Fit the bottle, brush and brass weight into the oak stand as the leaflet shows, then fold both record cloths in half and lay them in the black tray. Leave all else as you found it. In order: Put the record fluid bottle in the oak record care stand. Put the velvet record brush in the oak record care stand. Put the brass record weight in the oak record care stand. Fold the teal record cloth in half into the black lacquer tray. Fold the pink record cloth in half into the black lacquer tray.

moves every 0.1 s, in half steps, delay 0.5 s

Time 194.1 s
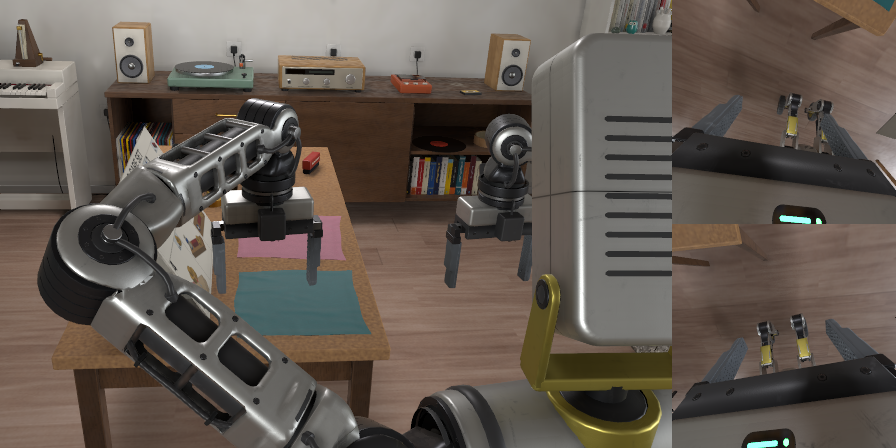C525 R561616458500600500597500525110e631574448 L481608436500600500597500525110e450568372

hold
hold
hold
L500498500 B501500498
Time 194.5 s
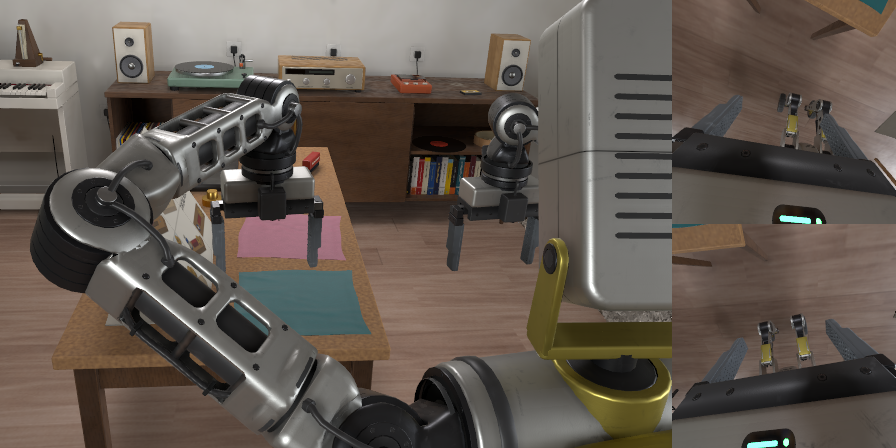C525 R561609458500600500597500525110e632566448 L481602436500600500597500525110e450560372

B506500492
B512500482
B519500472
B525499463
L501500501 B530498455
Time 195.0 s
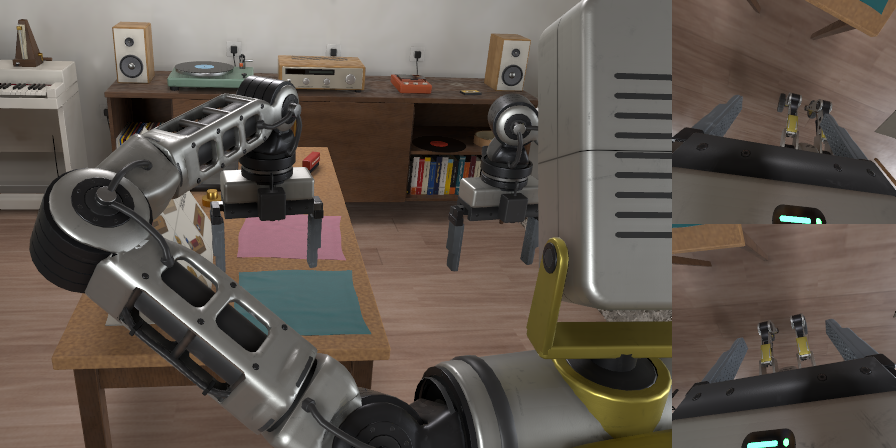C525 R561610458500600500597500525110e632566448 L481602436500600500597500525110e450560372

L503500503 B535498447
L503500503 B540498440
R501500501 B545498434
B548497429
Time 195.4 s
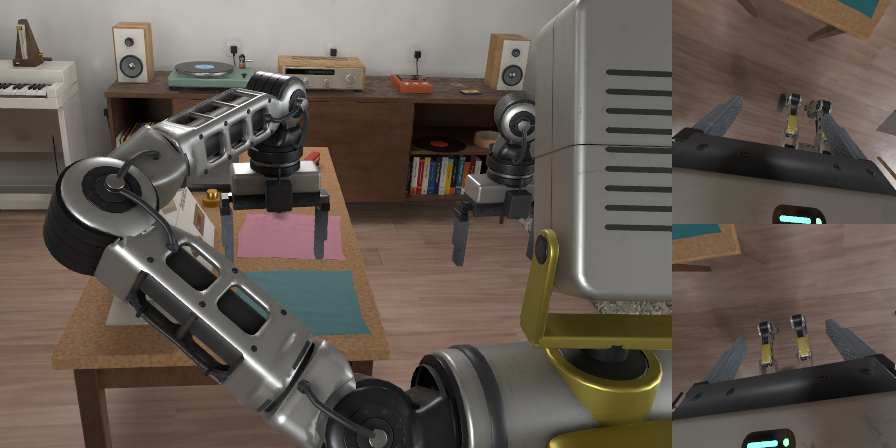C525 R564609461500600500598500522110e635566449 L483602442500600500598500522110e450560382

R503500500 B550496424
B553496421
B554496419
B555496417
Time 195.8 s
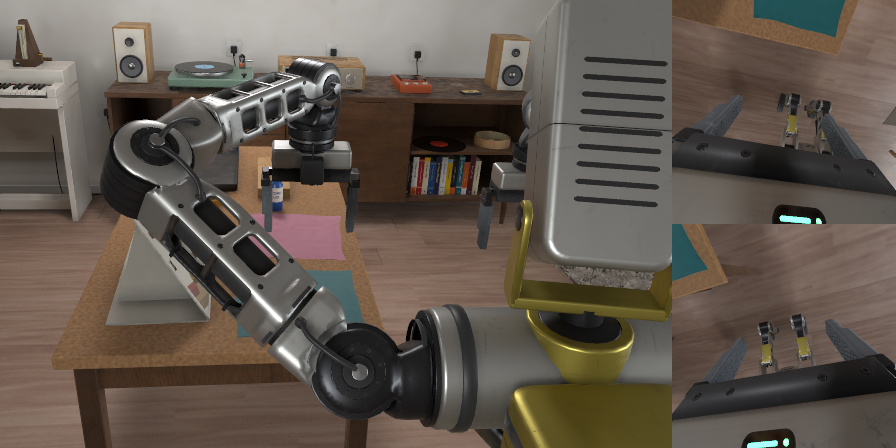C525 R578609476500600500600500505110e646566452 L496602470500600500600500505110e453559414

B555496417
B554496419
B553496421
B551496424
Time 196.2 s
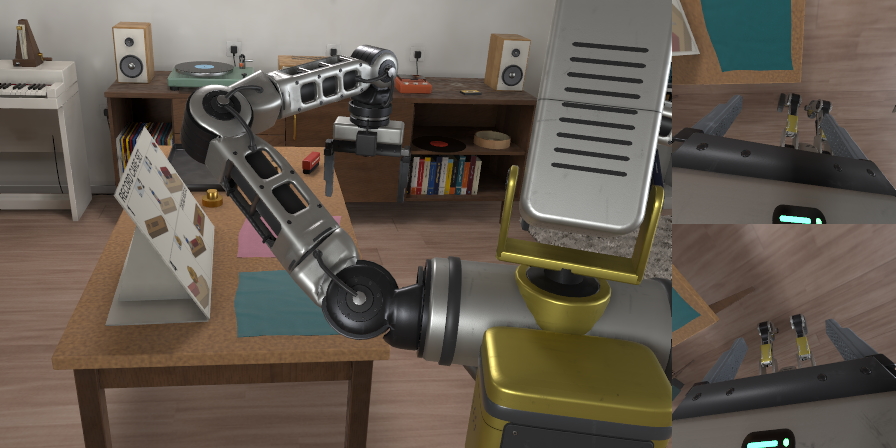C525 R602609492500600500599500483110e662566453 L520602505500600500599500483110e465559459

B548497429
B543497434
B539498441
B535498448
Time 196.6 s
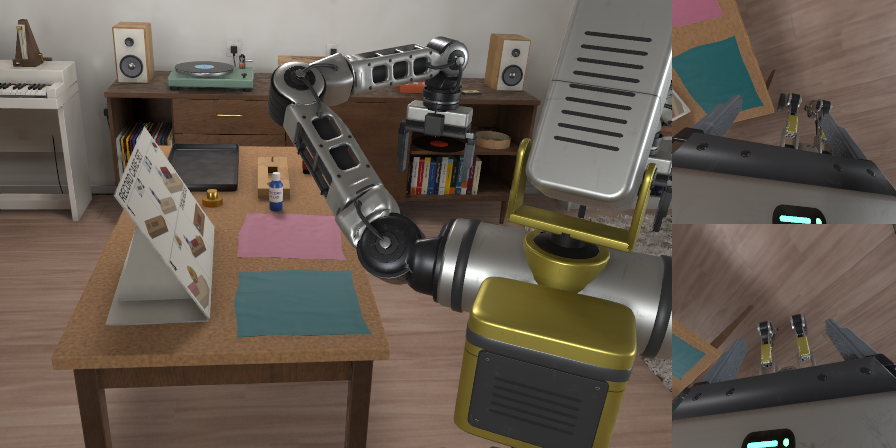C525 R630610503500600500591500459110e679566451 L554602535500600500591500460110e490559505

B530499456
B524499464
R497500500 B518500473
L497500500 B511500482
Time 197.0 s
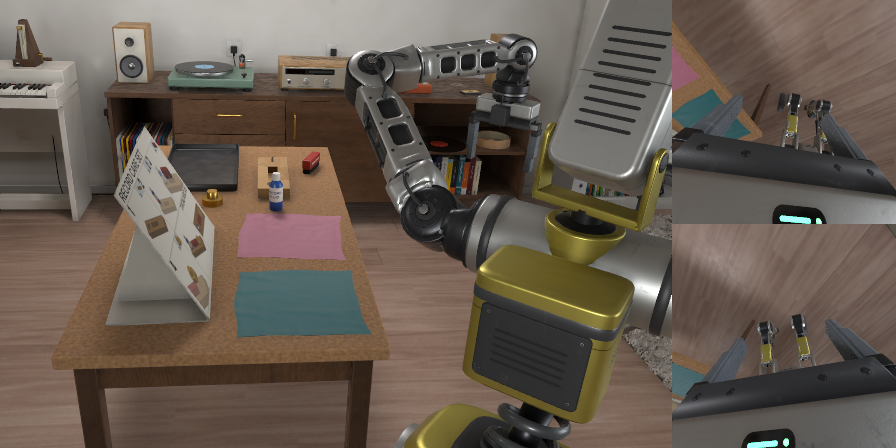C525 R657610506500600500581500441110e694566445 L589602555500600500581500441110e520559538

L496500502 B505500492
B503500500
B506500507
B511500513
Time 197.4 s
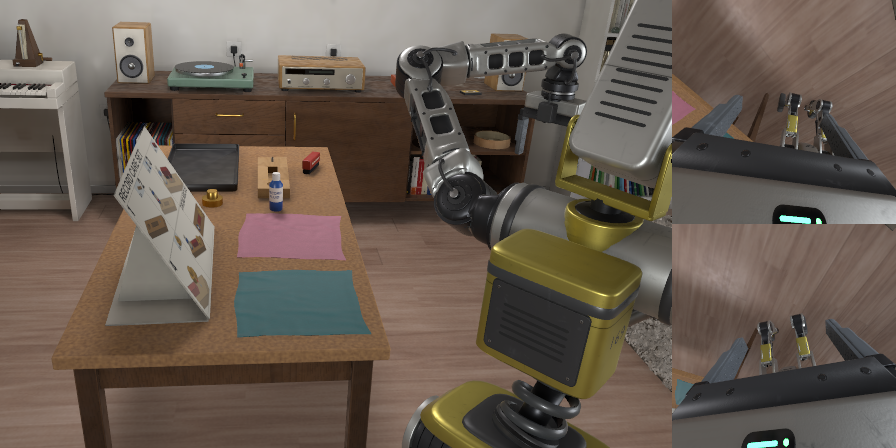C525 R674610505500600500572500430110e702566440 L614602563500600500572500430110e543559556

B517500519
B522501525
R500500503 B527501530
B531501536
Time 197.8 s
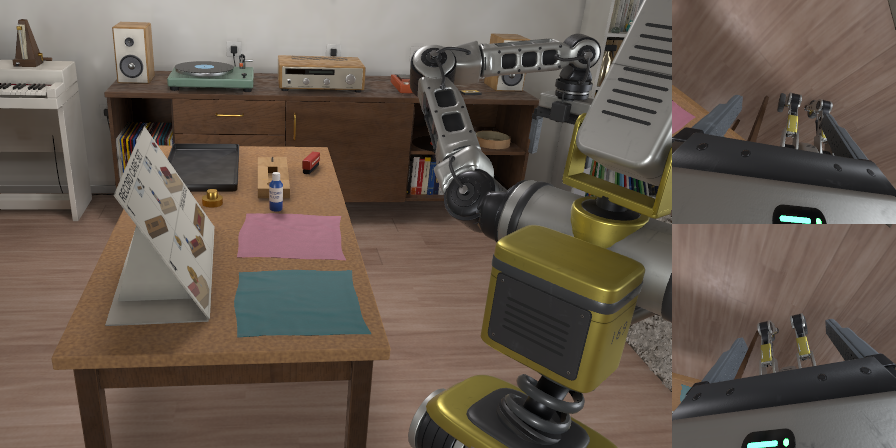C525 R678610505500600500570500428110e704566439 L619602564500600500570500428110e548560560

L500500500 B536501541
B540502547
L499500501 B544502552
R499500501 B548502556
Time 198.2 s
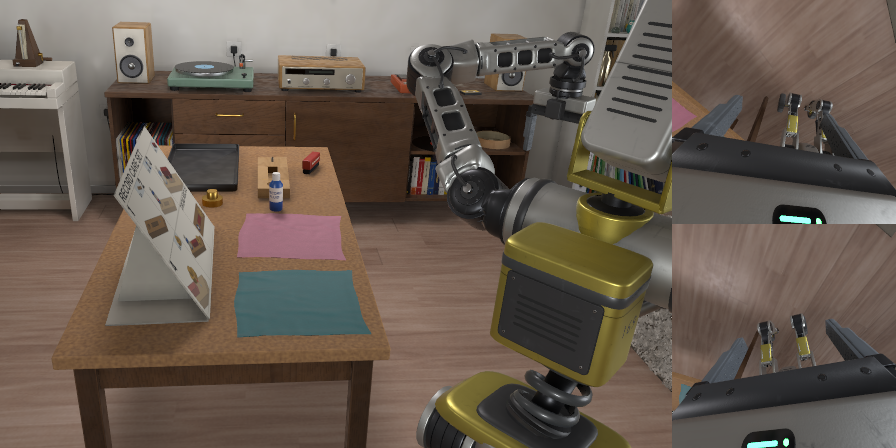C525 R680610514500600500573500432110e709566449 L618602570500600500573500432110e547560562

B552503560
L500502500 B556504565
B559504569
B562504572
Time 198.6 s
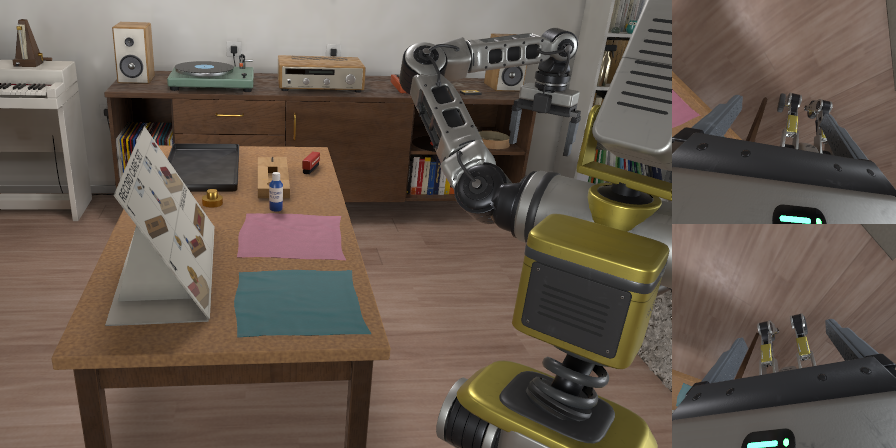C525 R682609535500600500581500441110e718566475 L613602583500600500581500441110e544560566

B564504575
R499500501 B567505578
B569505581
B571505583
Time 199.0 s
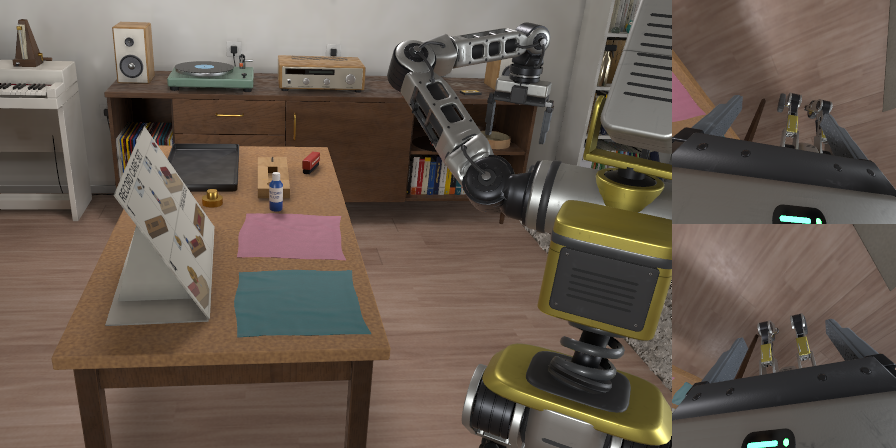C525 R680609562500600500589500454110e726566513 L605602599500600500589500454110e538560572

B572506585
B573506586
L497500500 B574506586
B575506587
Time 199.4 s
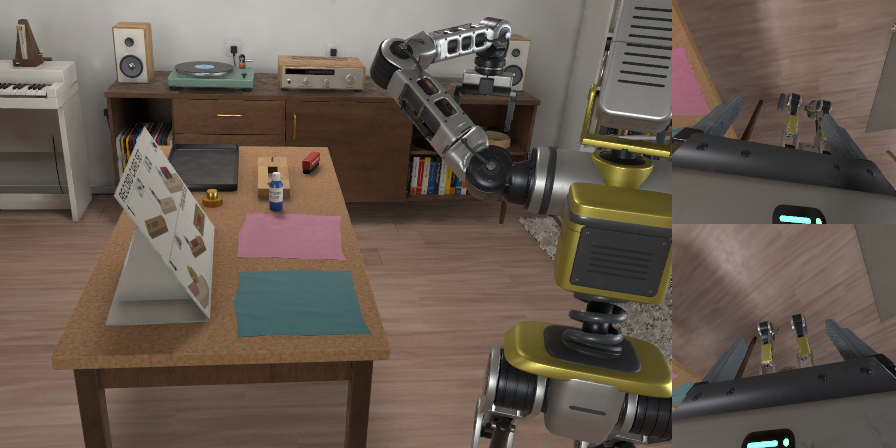C525 R669609604500600500597500478110e727566562 L588602621500600500597500478110e530560578

B575506587
B574506587
B573506586
B573505585
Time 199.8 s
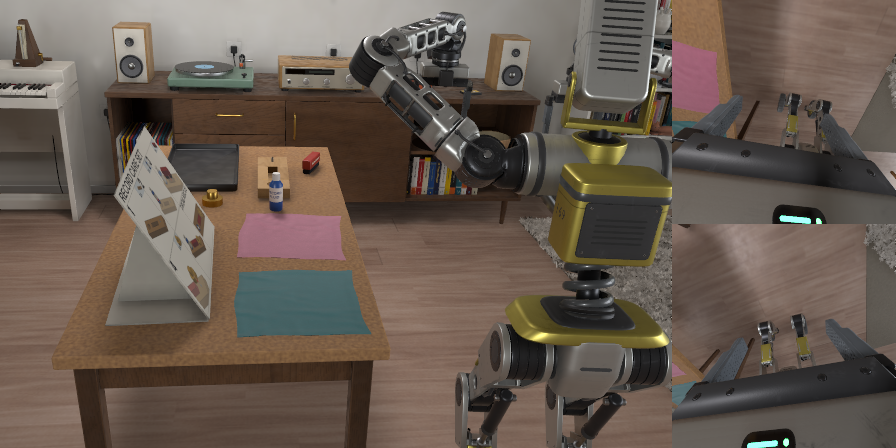C525 R648609642500600500600500503110e714566616 L565602638500600500600500503110e520560582

B571505583
B569505581
B567505579
B566505576
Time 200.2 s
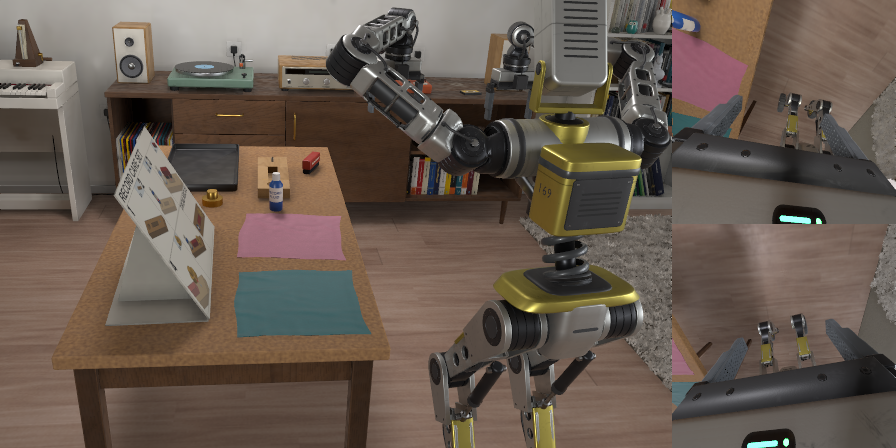C525 R616610675500600500596500529110e687566667 L537602649500600500596500529110e508560584

B563504573
B560504569
B556503566
B553503562
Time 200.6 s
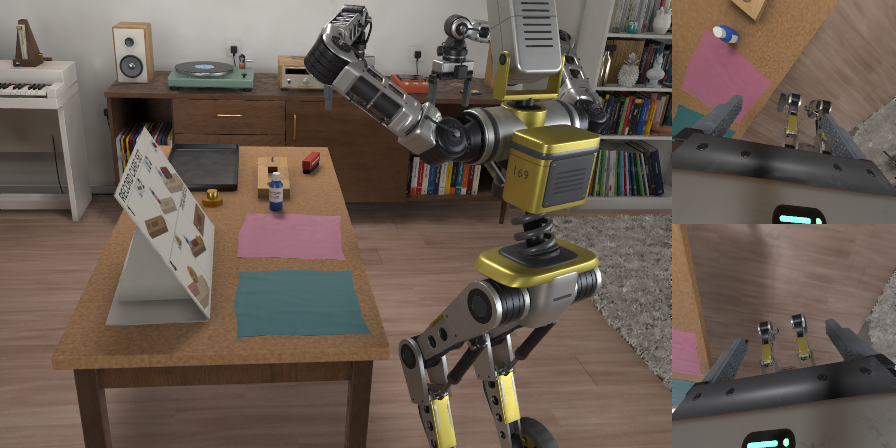C525 R579610697500600500586500551110e650566707 L509602653500600500586500551110e497560583

B549502558
B545502552
B541502547
B536502543
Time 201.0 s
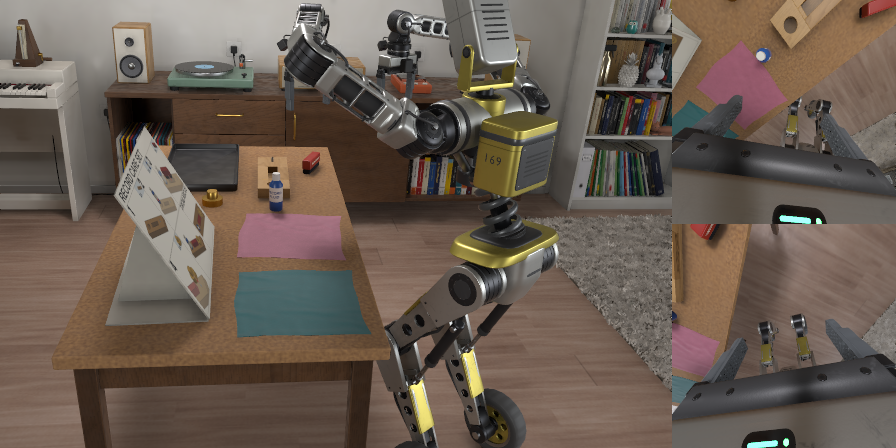C525 R543610709500600500572500569110e609566734 L484602651500600500572500569110e488560580

L500500500 B532501538
R503500500 B527501532
B523500526
L501500501 B517500520
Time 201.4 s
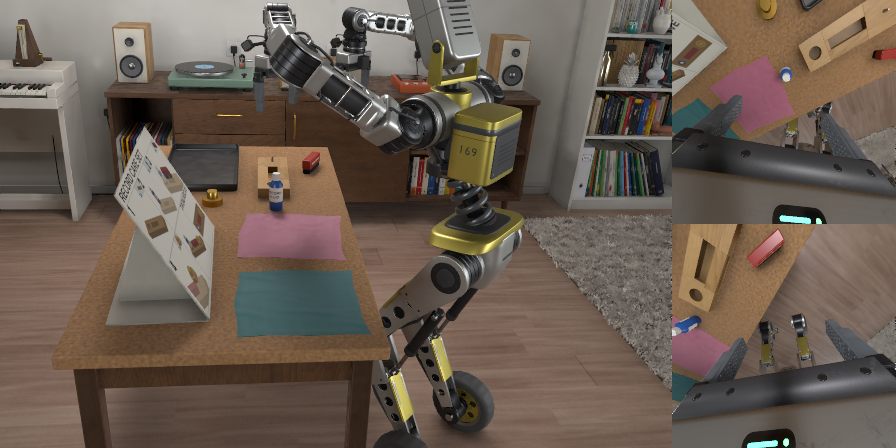C525 R513610713500600500559500580110e574566749 L465602645500600500559500580110e481560575

B512500514
R501500501 L501498501 B507500508
hold
R501500501
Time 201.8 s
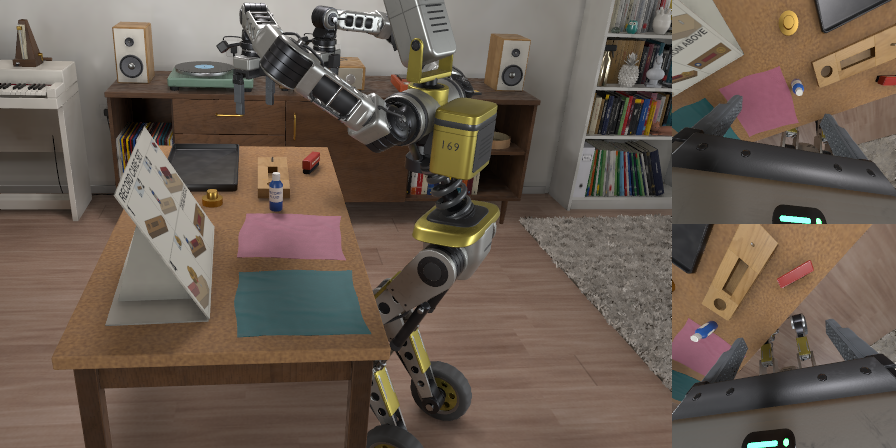C525 R493610712500600500550500587110e549566755 L453602639500600500550500587110e477560572

hold
hold
hold
R503504508500508500500 L510518507500500500494
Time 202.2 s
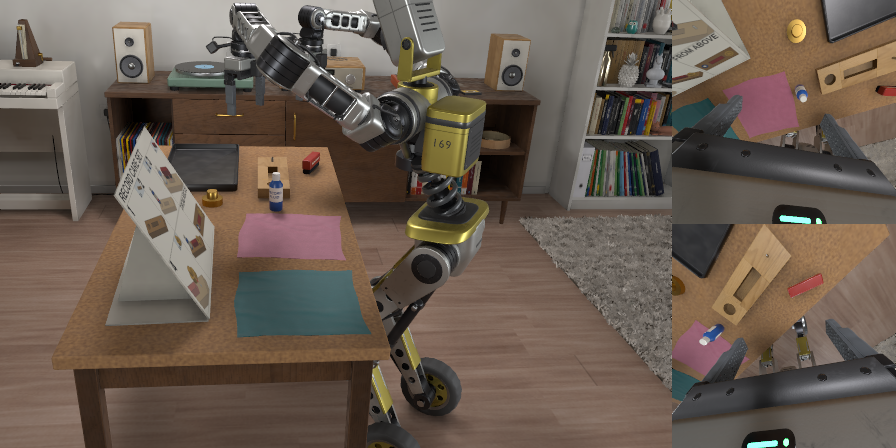C525 R485610711500600500546500589110e540566757 L448602637500600500546500589110e475560571

R508508518500516500493 L523540513500498500483
R512512528500524500500 L535564521500496500500
R516516536500530500495 L544580527500496500488e490508505
R517518540500534500500 L549588529500496500500e489506512
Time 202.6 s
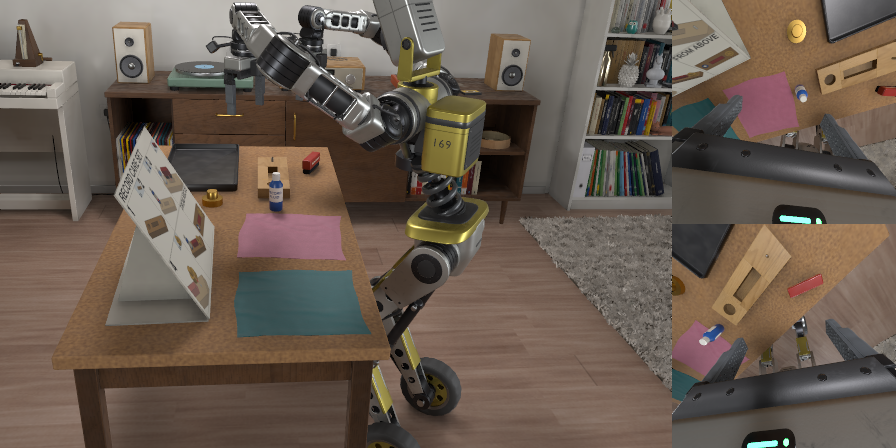C525 R485610711500600500546500589110e540566757 L448602637500600500546500589110e476560571

R517518543500536500495 L551590531500494500490e485506519
R517518543500538500500 L548592528e480508525
R519516542500538500495 L541588524501496499500e474516525
R519518542500536500500 L527572514e477522519
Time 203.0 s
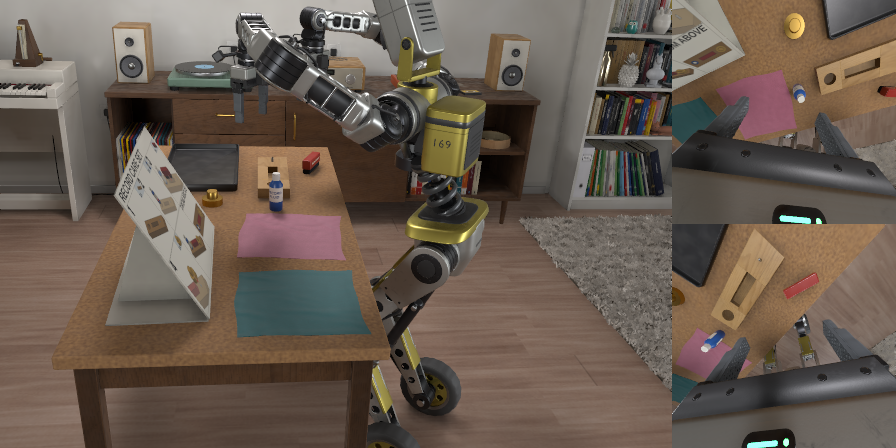C525 R487611715500600500555500584103e542567760 L453610639500600500544500590093e474561571

R516518542500536500495 L513552507
R517518543500536500500 L503528503
R519518542500536500495
R519518542500536500500
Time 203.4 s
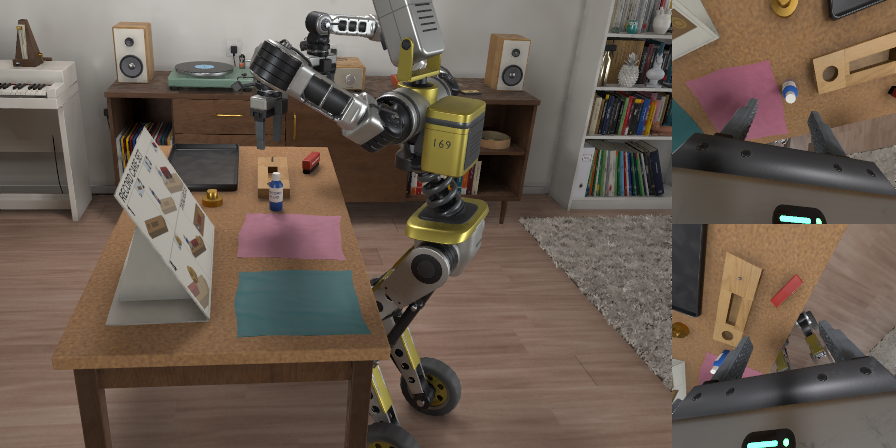C525 R490615724500600500575500566093e549569765 L463629646500600499541501591071e471563575

R517518540501536499496
R519518542501536499500e532506510
R517518543500538500495
R517516543500538500500
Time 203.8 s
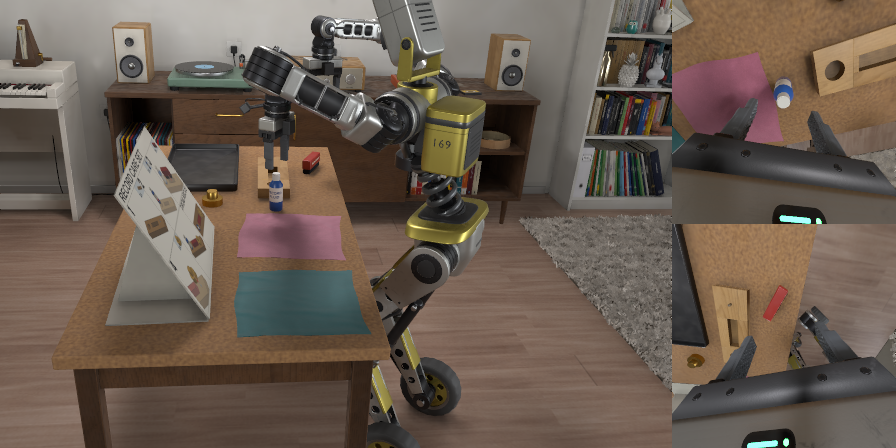C525 R494619733500600500590500544083e556572769 L467641648500600500540500592071e467566578

R519518542500536500495
R517518540500534500500
R517516538500532500500
R513514531500526500500
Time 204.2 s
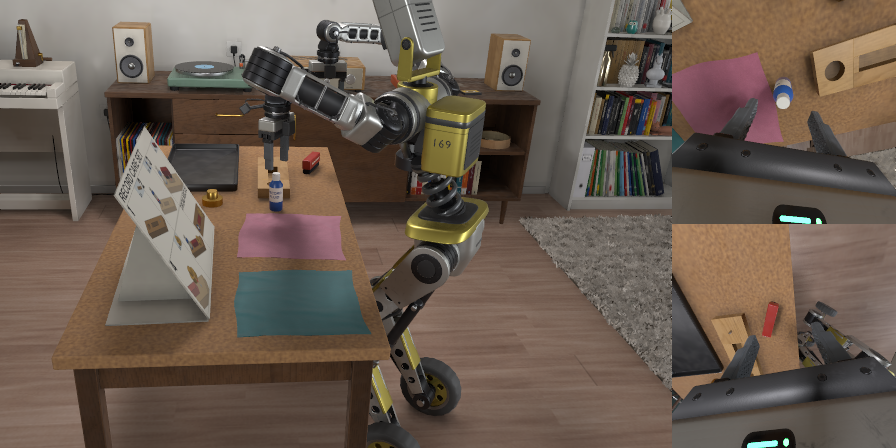C525 R498623742501600500598499518074e563574772 L467641648500600500540500592071e467566578

R508510521500520500500
R503504511
R502500504501502499497
R500500500501500499497
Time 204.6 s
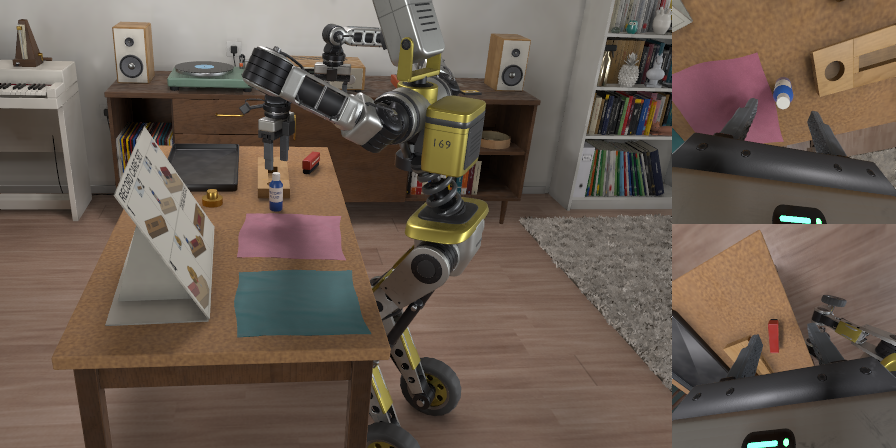C525 R502627751500600500600500491064e570577774 L467641648500600500540500592071e467566578

hold
hold
hold
L499522499500500500496e490516502
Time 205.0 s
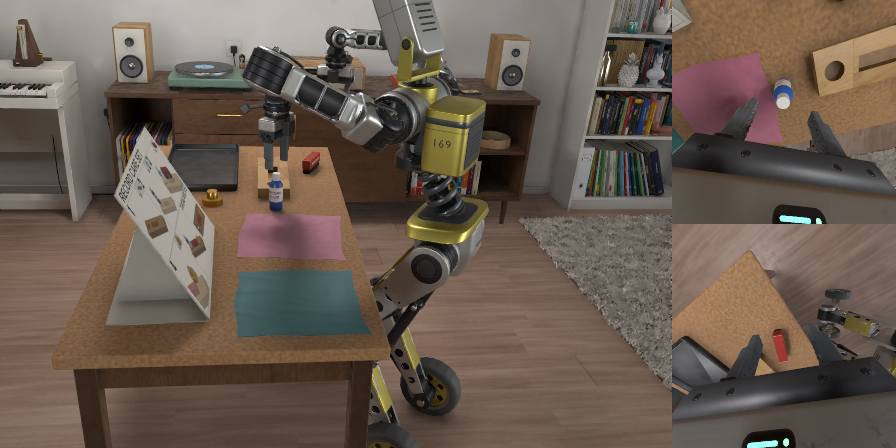C525 R504629756500600499597500476064e573579775 L467641648500600500540500592071e467566578

L499546499499500501490e480534504
R500500500 L499564499
L500570500500500500497
L501564499e481538509
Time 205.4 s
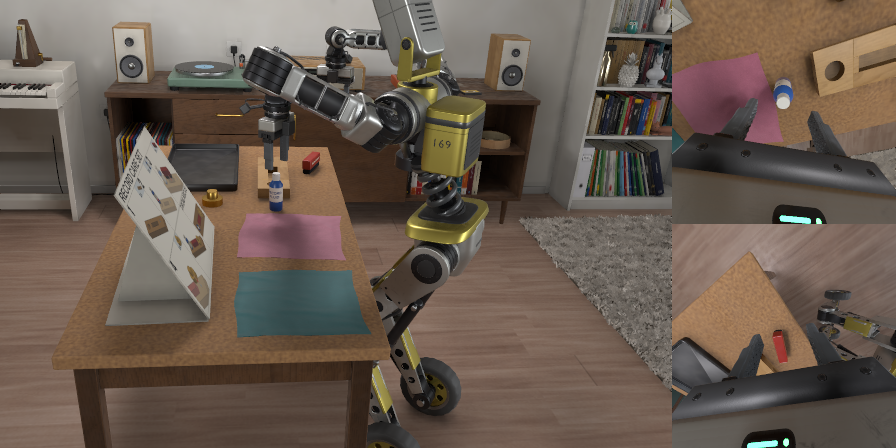C525 R504629756501600500597499476061e573579775 L467641648500600500540500592071e467566578

L501550499501500501500e485538502
L500528500e492524500
hold
hold
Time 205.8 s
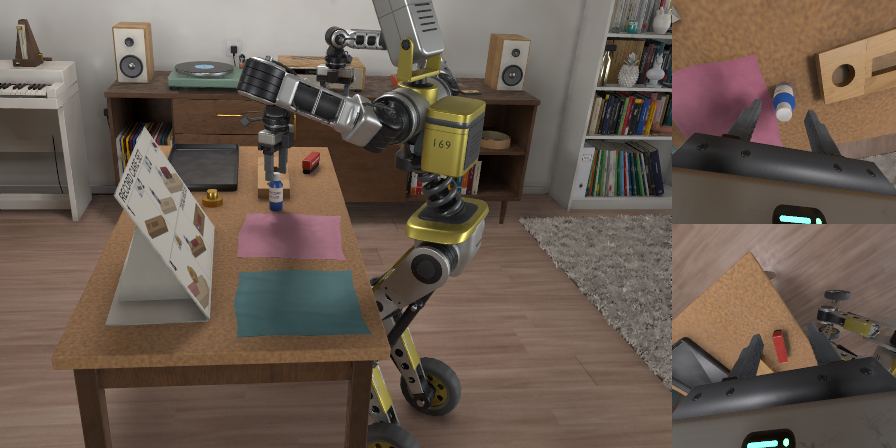C525 R504629756501600500597499476061e573579775 L466651648500600500540500592058e464571579

L499498499500500500460
L499500499500500500460
L500500500500500500460
L500500500500500500490
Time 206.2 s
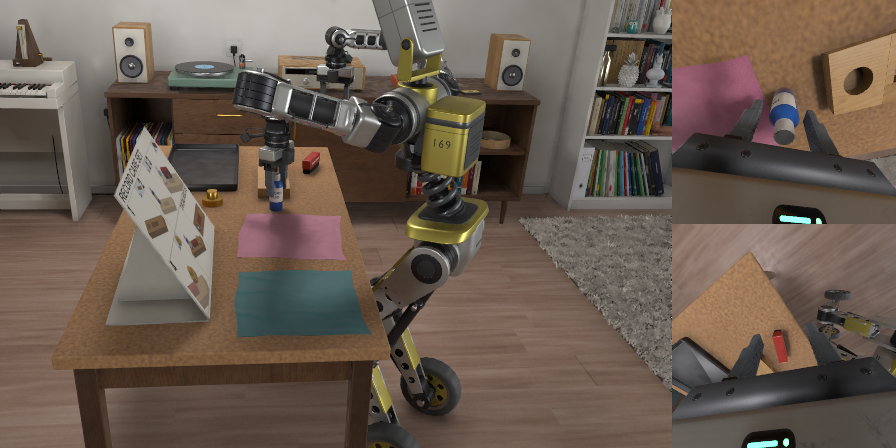C525 R504629756501600500597499476061e573579775 L467660647500600500540500592058e461578581

L500498500500500500490
L500484503500500500490
L499466507
L497450527
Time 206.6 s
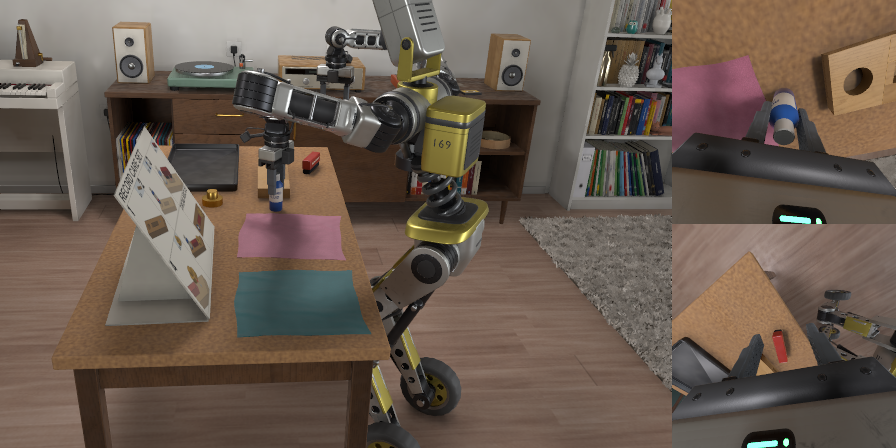C525 R504629756501600500597499476061e573579775 L466660647499600500540500592035e461578580

L492444550
L490454573
L489468585e491476581
L489482585e492484585
L490490578e494494574
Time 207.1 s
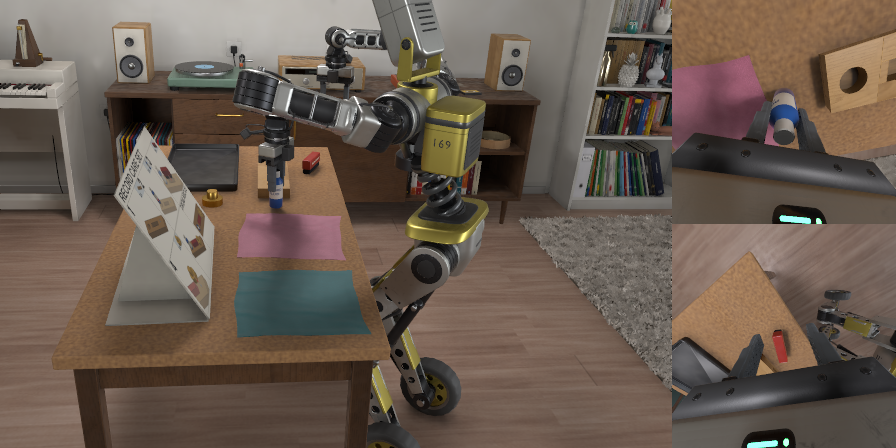C525 R504629756501600500597499476061e573579775 L466657648499600500540500592035e461577580

L494510551e495506550
L497524524e495510526
L497520506
hold
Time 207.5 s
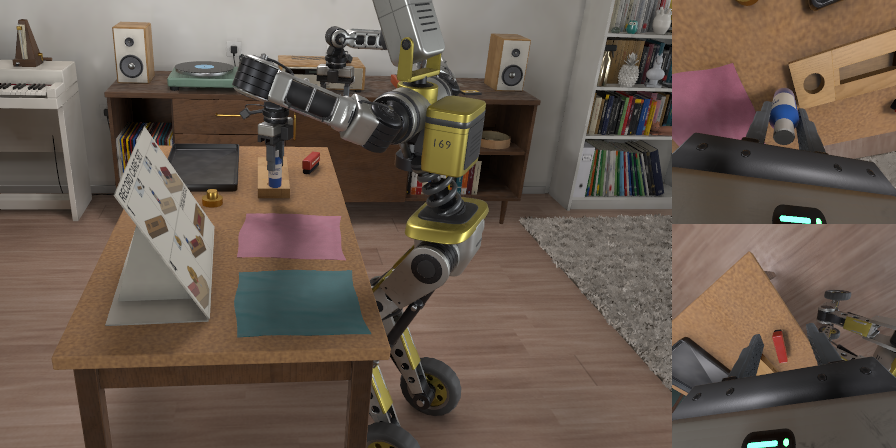C525 R504629756501600500597499476061e573579775 L464647662500600499540501592035e460572593

hold
hold
hold
L500502500
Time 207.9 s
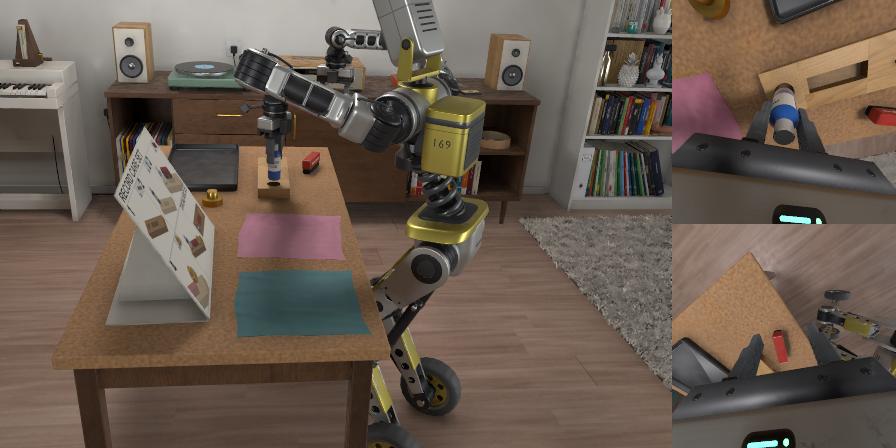C525 R504629756501600500597499476061e573579775 L463648673500600500540500592035e459572605

L500506500
L500510500
L499512499
L499512499
L500512500
L500512500
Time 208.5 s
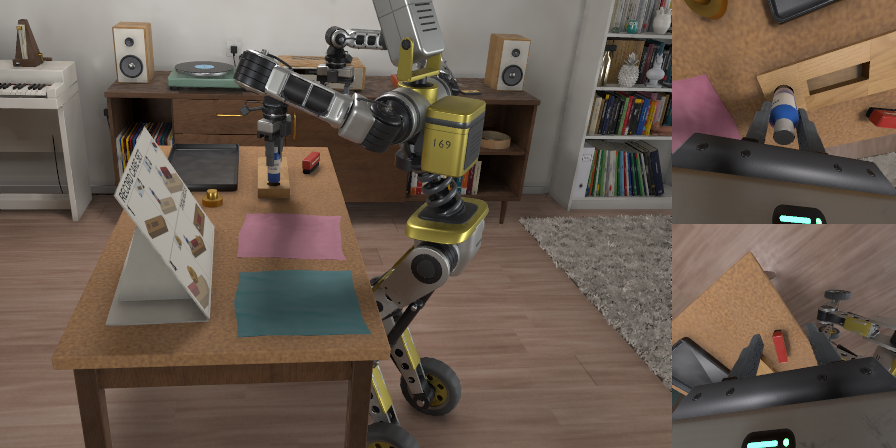C525 R504629756501600500597499476061e573579775 L463649674500600500540500592035e459573605

L500510500
L500510500
L500510500
L500512500
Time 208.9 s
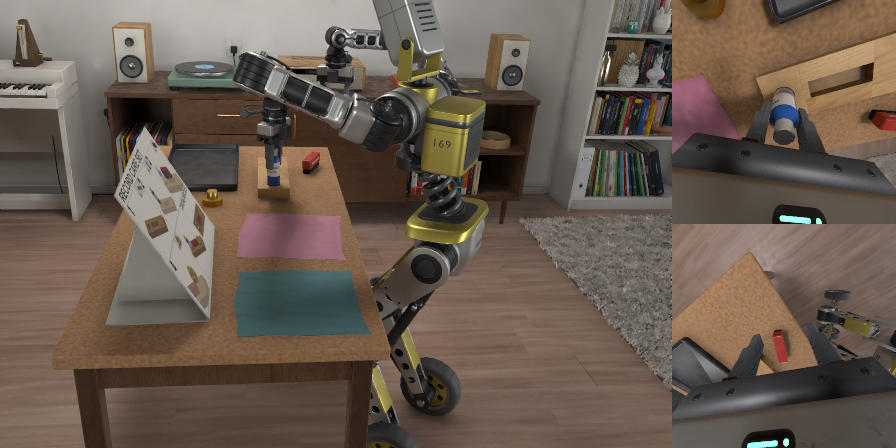C525 R504629756501600500597499476061e573579775 L462652673500600500540500592035e458574605

L500512500
L500512500
L500510500
L500508500
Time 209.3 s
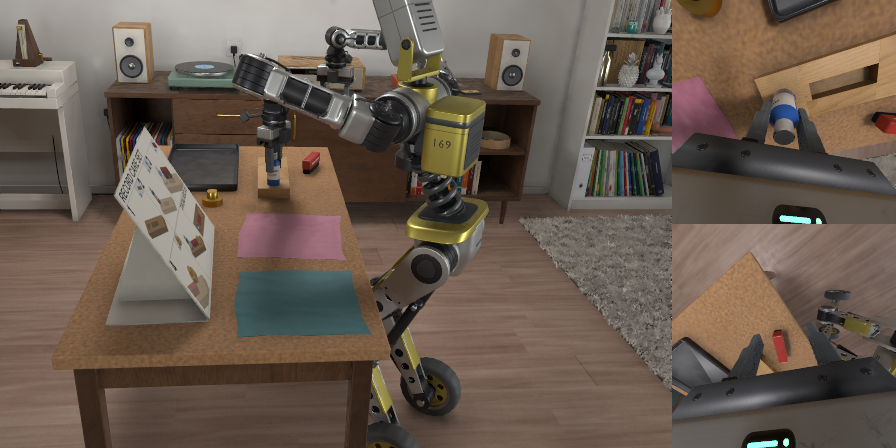C525 R504629756501600500597499476061e573579775 L462654673499600500540500592035e458575606

hold
L500500500
hold
hold
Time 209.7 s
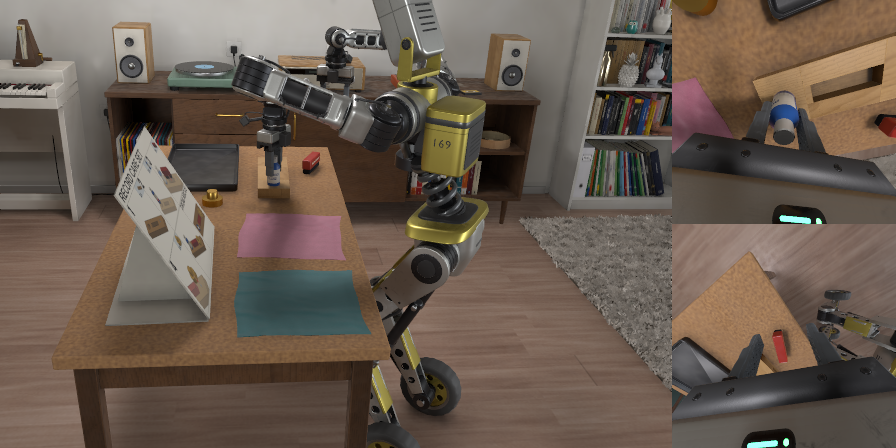C525 R504629756501600500597499476061e573579775 L462657673500600500540500592035e457576606

hold
hold
hold
L500500500500500500520
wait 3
R499502499 L500498500
R492510488 L500482500
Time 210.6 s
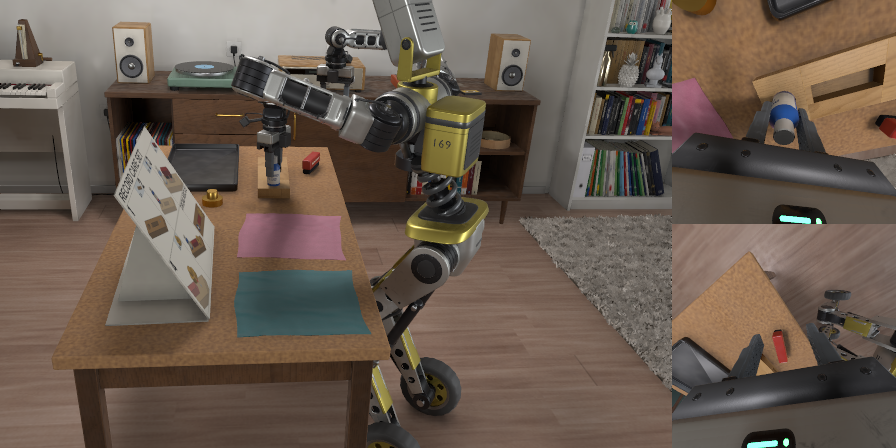C525 R504629756501600500597499476061e573579775 L462657673499600500540500592035e457576606

R483522471500502500500 L500460500
R470536453 L497434492500498500500
R461550439500502500500 L491418481500494500500
R456556430500504500500 L479422458500488500500
R455558425e428500480 L469438433499482499503e517480426
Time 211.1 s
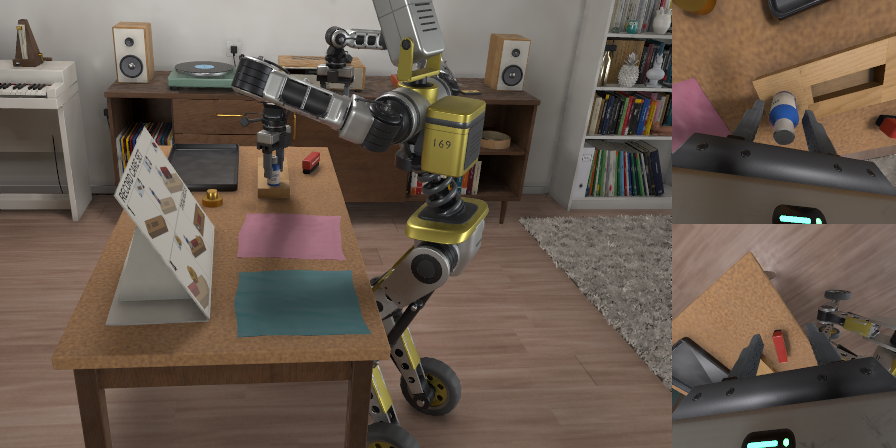C525 R504629756501600500597499476061e573579775 L462657673499600500540500592055e457576606

R456560430500504503500 L460460417499478499500e519492414
R462562441 L457476408500476500503e519506411
R476558461499502501500 L455486407500474500500e522514411
R489548482 L455486407500474500500e526518415
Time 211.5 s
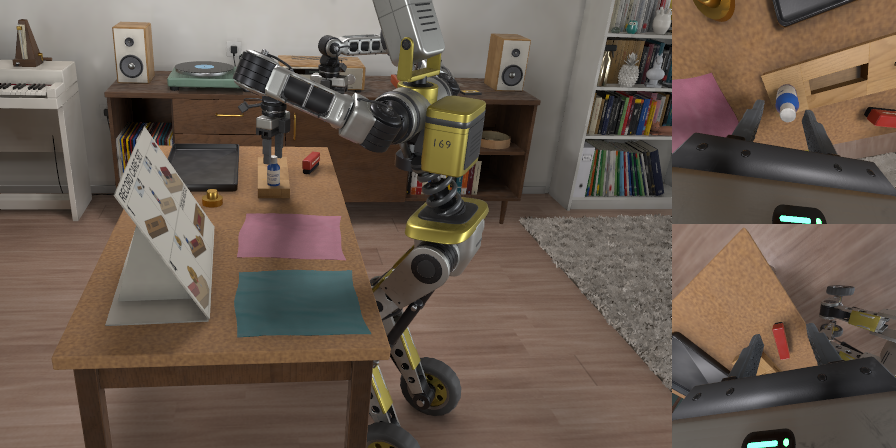C525 R498636747501600500597499475061e564579774 L462644672499600500538500592055e459571602

R498528496 L455486407499474499500e527522427
L455486407499474499500
R500500500 L455486407499474501500
L458486413499476501503
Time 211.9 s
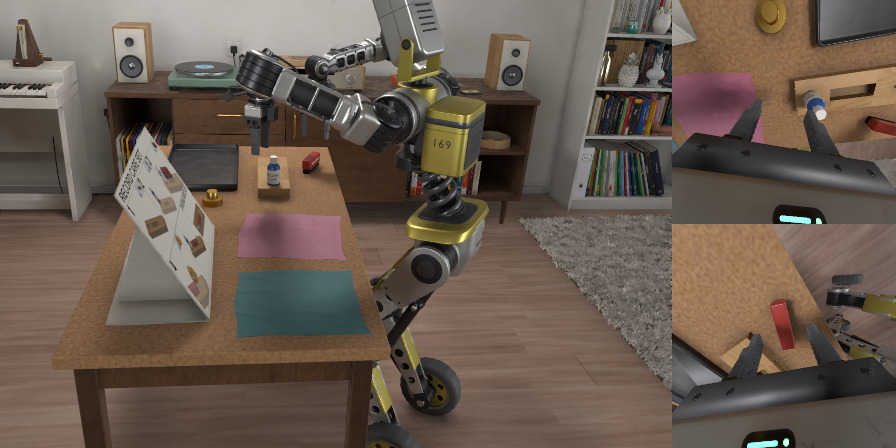C525 R489649732500600500596500472061e549581769 L454635655500600500524500597059e463570584

L466488431499480499500
L477494451499486499500
L488496475
L494498492499498501500
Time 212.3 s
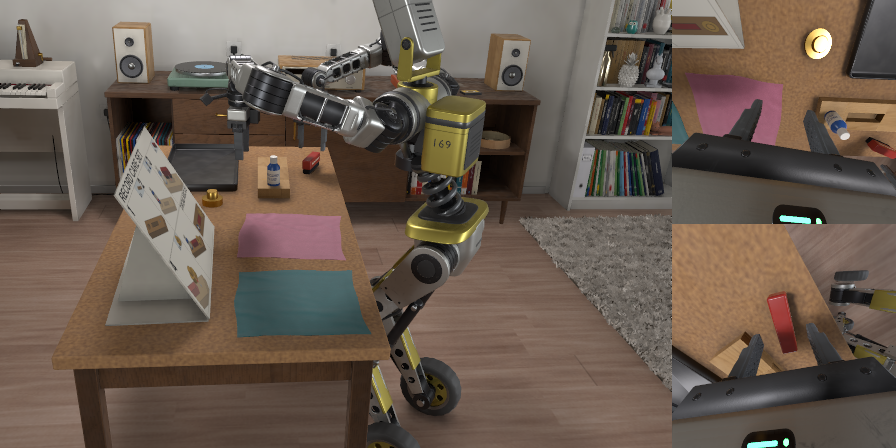C525 R488656730500600500596500471061e546583769 L444632635500600501505499600059e469575567

hold
hold
R500520500500500500494
R499542499500500500489
